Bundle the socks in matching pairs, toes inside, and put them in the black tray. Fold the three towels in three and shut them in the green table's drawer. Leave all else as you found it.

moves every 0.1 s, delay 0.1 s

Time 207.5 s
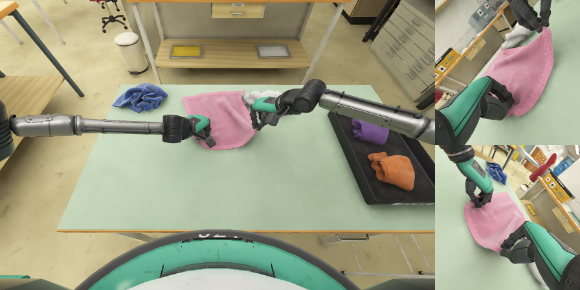C558 R534624347500600500436500576000t516539626i522551626m508552626r487547622l472549609e610557271 L487641345504600508457509410000t516451620i524448624m504442625r487450622l473448609e405555288 E500554

L497492497i496517492
L497489496m501514494
L497487496
L497487496t505475485i500521490r500501500l500501500
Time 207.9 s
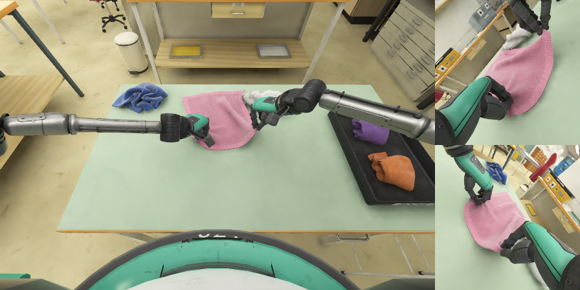C558 R534624346500600500436500576000t516539626i522551626m508552626r487547622l472549609e610557271 L486638343504600508457509410000t514450620i519445625m503442626r487450622l473448609e403553287 E500554

L497488497
L498491498
L499495499i500521490
Lt506474484
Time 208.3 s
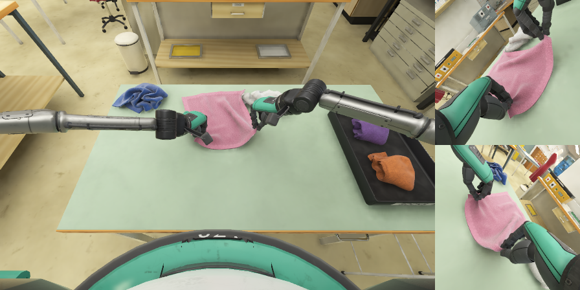C558 R534624346500600500436500576000t516539626i522551626m508552626r487547622l472549609e610557271 L485633342504600508457509410000t514450620i520446625m503442626r487451622l473449609e401551286 E500554

hold
hold
R500498495 L496496499500501500500
R500497490 L492492497500502500500
R500496485 L488489495499503500500e489487495
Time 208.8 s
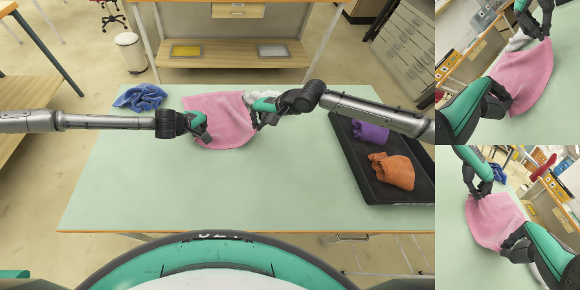C558 R534624345500600500436500576000t516539626i522551626m508552626r487547622l472549609e611556270 L484632342504600508456509411000t515450620i521446625m503442626r487451622l473449609e399550285 E500554

R499495482500499500500 L486488493499504500500e487484494
R499495479 L484486492499505501500e485484491
R499496477500499500500 L483486489498505501500
R498498476500499500500 L484487486498506500500
